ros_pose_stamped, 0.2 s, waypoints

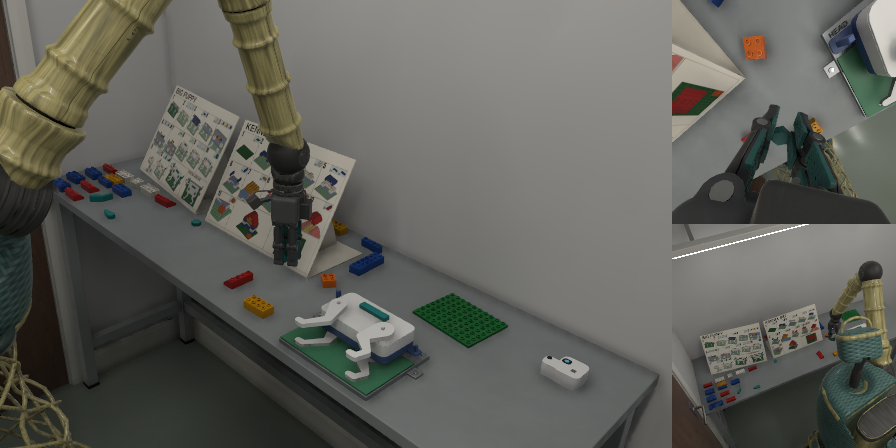R 583 -375 111, 0 1 -100, -89 -45 0, 23. Base. Camera -383 -1176 781, 74 52 -43, 59 -81 3
pose: {position: {x: 0.5833, y: -0.3748, z: 0.1113}, orientation: {x: -0.851, y: 0.525, z: 0.002, w: 0.004}}
gripper: {position: 0.0227}
base: {forward: 0.0000, left: 0.0000, turn_left: 0.000}

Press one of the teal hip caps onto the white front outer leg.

pose: {position: {x: 0.5727, y: -0.4257, z: 0.1169}, orientation: {x: -0.844, y: 0.536, z: -0.001, w: 0.002}}
gripper: {position: 0.0144}
base: {forward: 0.0001, left: 0.0000, turn_left: 0.000}
